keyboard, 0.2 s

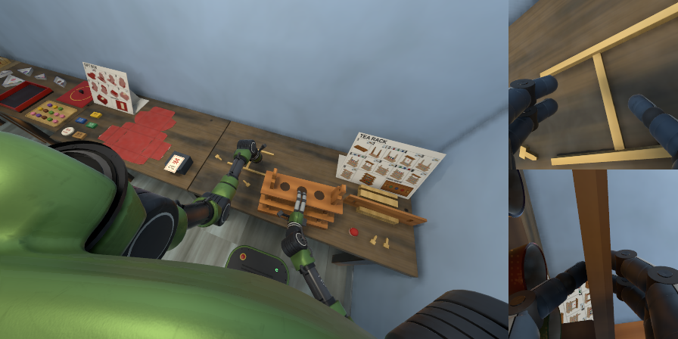R 216 740 300, 30 -7 95, -1 -100 -7, 2, tips 0 -10 144, 12 9 146, -12 9 146. L -2 854 623, -4 74 67, 64 54 -55, 63, tips 0 41 145, 12 -40 147, -12 -40 147. Base. Camera 1720, 0 86 51, 100 0 0

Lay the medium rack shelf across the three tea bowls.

R> d1 f2 w1 x2
